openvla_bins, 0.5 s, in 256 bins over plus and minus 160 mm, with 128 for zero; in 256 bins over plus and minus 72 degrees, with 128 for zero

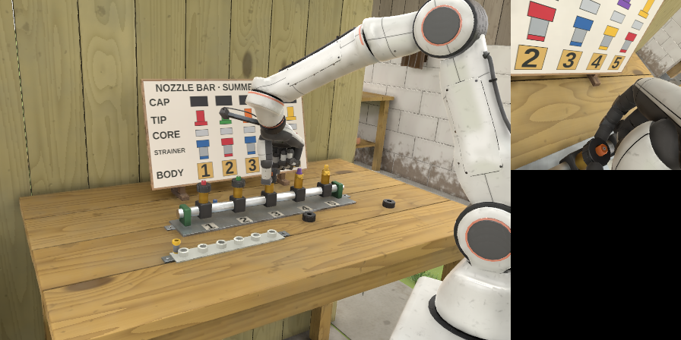R 43 34 1224, -4 95 31, 35 -28 89, 14, tips 20 41 154, 25 90 156, 9 64 89, -15 61 80, -32 60 72. Base. Camera 467, 5 -96 -29

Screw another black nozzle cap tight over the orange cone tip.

129 128 128 128 131 129 1 130 128 128 128 128 128 128 128 128 128 128 128 128 128 128 128 128 128
